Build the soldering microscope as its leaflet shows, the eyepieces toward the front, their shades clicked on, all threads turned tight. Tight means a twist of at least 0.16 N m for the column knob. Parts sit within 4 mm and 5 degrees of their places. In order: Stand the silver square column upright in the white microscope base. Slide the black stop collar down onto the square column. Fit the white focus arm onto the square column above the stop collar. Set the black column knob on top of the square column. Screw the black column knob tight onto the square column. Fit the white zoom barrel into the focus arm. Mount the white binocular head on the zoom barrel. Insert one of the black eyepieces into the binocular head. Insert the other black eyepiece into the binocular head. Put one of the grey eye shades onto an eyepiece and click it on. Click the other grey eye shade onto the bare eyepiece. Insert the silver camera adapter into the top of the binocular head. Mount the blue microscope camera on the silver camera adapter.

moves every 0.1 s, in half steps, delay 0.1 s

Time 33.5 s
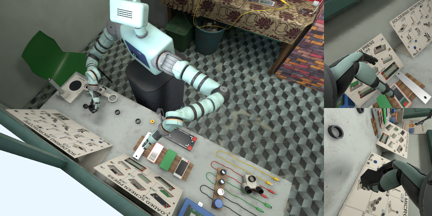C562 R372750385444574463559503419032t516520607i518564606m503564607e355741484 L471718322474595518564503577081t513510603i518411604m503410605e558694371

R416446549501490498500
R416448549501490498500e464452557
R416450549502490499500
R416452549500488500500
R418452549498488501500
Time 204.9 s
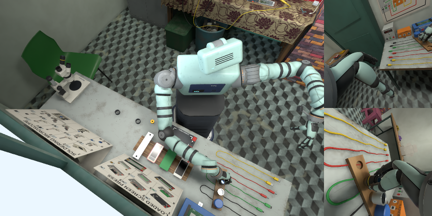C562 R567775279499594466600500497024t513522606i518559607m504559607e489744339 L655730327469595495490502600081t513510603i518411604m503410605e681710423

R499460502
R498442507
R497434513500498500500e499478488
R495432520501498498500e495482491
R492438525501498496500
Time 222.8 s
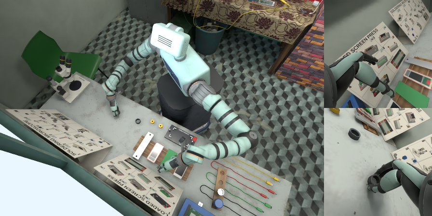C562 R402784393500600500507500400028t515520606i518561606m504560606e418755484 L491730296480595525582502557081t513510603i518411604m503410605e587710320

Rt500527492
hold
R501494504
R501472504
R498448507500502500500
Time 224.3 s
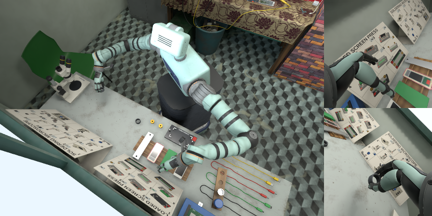C562 R380746421497596474476474407028t515523606i518564606m503563607e417742511 L491730296480595525582502557081t513510603i518411604m503410605e587710320

R446442568483524498500e513492534
R444444569483524498500e512488530
R444446569483524498500e511488526
R442446569484526500500
R441450567484526500500
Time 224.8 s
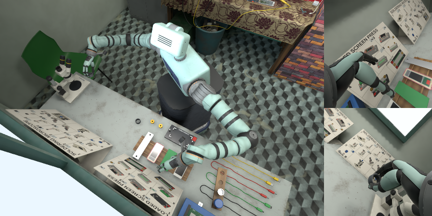C562 R364731440491591459455460420028t515523606i518564606m503563607e421738521 L491730296480595525582502557081t513510603i518411604m503410605e587710320

R439450568485526498500
R439452568485526498500
R437454566485528500500
R435458565485528500500e490488494
R431460566485528500500e487488489
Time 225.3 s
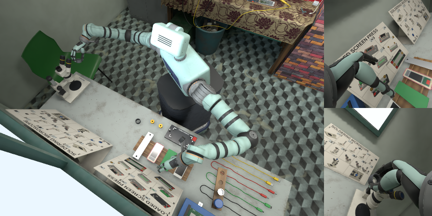C562 R346718458481584449437450441028t515523606i518564606m503563607e422733525 L491730296480595525582502557081t513510603i518411604m503410605e587710320

R428468563487528499500
R427476559490526501500
R428486550490524501500
R435500536492522502500
R449516511494516502500
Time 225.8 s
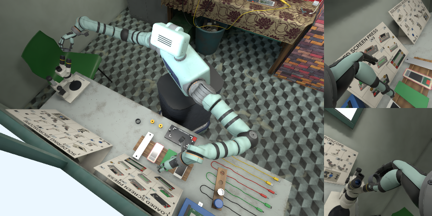C562 R327711473470578445426445461028t515523606i518564606m503563607e417728521 L491730296480595525582502557081t513510603i518411604m503410605e587710320

R465526493
R479526485501504502500
R492518486
R498508492
R499502498
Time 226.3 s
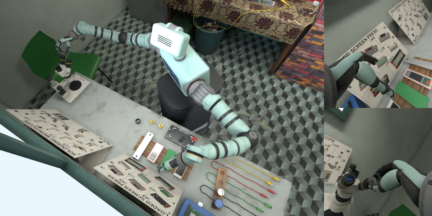C562 R318717473466577446424443468028t515523606i518564606m503563607e414730515 L491730296480595525582502557081t513510603i518411604m503410605e587710320

hold
hold
hold
R504500499501502502500
R503504497503504503500
R504504499503504503500
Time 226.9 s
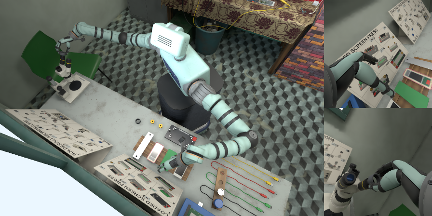C562 R318718472465577446424443469028t515523606i518564606m503563607e414730515 L491730296480595525582502557081t513510603i518411604m503410605e587710320

hold
R502498499
hold
hold
hold
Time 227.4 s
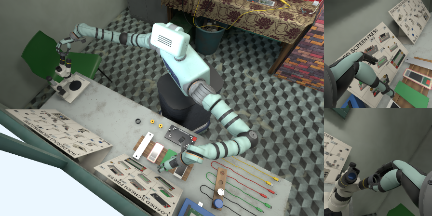C562 R318719472463577448424442469028t515523606i518564606m503563607e415731516 L491730296480595525582502557081t513510603i518411604m503410605e587710320

hold
R502498499
R499500496
R498504494
R498506494
R499504496
R499500498
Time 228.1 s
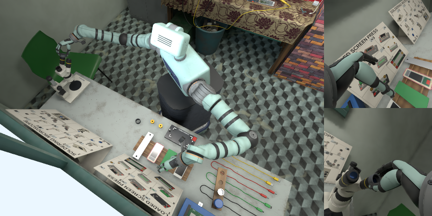C562 R317721471463577448424442469028t515523606i518564606m503563607e415732515 L491730296480595525582502557081t513510603i518411604m503410605e587710320

hold
hold
hold
R502498501t498501499i500494499m500495499
Rt501500500i500499500m500499500
R502496501t500499500i500501500m500501500
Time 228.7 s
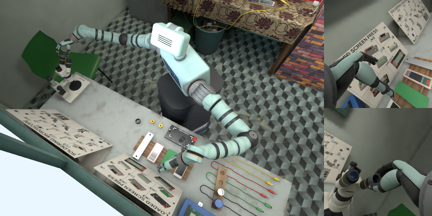C562 R317721471463577448424442469028t514522606i518564606m503563607e414732514 L491730296480595525582502557081t513510603i518411604m503410605e587710320

R502494501t501500500i500503500m500502500
R503488505498498499500t500499500i500503500m500503500
R505480509497496497500i500503500m500503500
R506478513497496497500t499490499i500506499m500507499
R505480511497496497500t499491499i500504500m500504499
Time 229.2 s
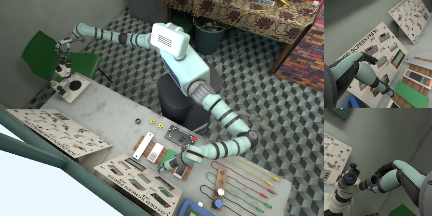C562 R317718472465577446424443469035t515519606i518567606m503567607e414731515 L491730296480595525582502557081t513510603i518411604m503410605e587710320

R504486507t499493499i499501500m500501499
Rt499498499i499497500m500497499
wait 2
Rt499503500i500498500m500497500
R502498499t500508500i500493500m500492500
Rt500512500i500488500m500488500
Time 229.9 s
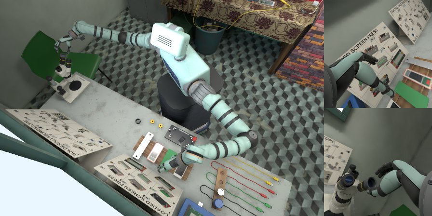C562 R318716473467576445424444468043t513512604i517567606m503567606e414729515 L491730296480595525582502557081t513510603i518411604m503410605e587710320

Rt500511500i500487500m500488500
Rt500505499i500495499m500498499
Rt501517495i500487496m500494498
Rt500502500i500498500m500498500
Rt501508498i500492498m500495499
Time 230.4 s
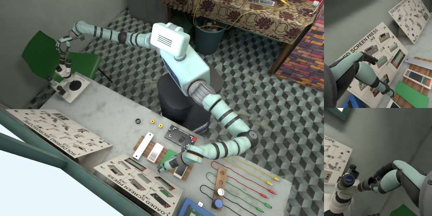C562 R318717473467576445424444468017t513525604i517553605m503556605e414729515 L491730296480595525582502557081t513510603i518411604m503410605e587710320

Rt499494502i500504501m500500501
Rt499496501
hold
Rt500498501i500502501
hold
hold
R502498499
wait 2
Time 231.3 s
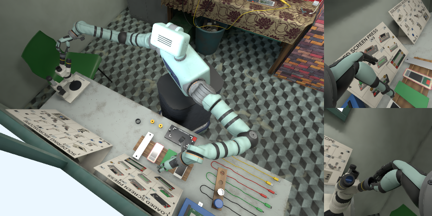C562 R318717473467576445424444468015t513525605i518553605m503553605e414729515 L491730296480595525582502557081t513510603i518411604m503410605e587710320

R500500500
R499502498
R499504496
R498508492
R497512490
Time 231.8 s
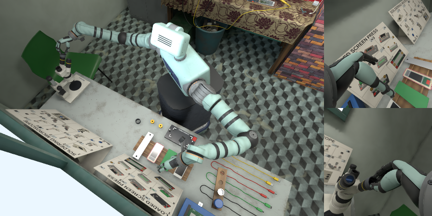C562 R317717472466576445424444468015t513526605i518553605m503553605e413729514 L491730296480595525582502557081t513510603i518411604m503410605e587710320

R495516489
R493518488
R493520488
hold
R493518489t501498501i501498500
